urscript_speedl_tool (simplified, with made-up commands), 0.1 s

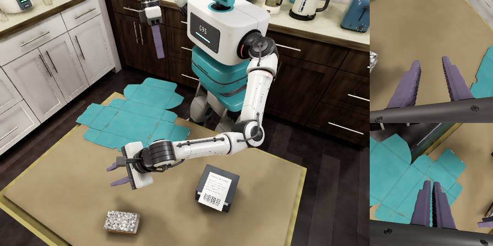R -94 471 773, 13 96 -24, 21 -26 -94, 5. L -240 680 372, -69 71 14, -32 -47 83, 39. Base. Camera 1632, 0 75 67, 100 0 0

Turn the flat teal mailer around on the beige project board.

right: speedl(in_tool([-0.055, 0.070, 0.246, -0.57, 0.22, 0.67]), a=5)
right: rq_move(255)
left: speedl(in_tool([-0.085, 0.176, 0.081, 0.04, -0.22, -1.43]), a=5)
left: rq_move(254)
set_base([0.000, 0.000, 0.00])
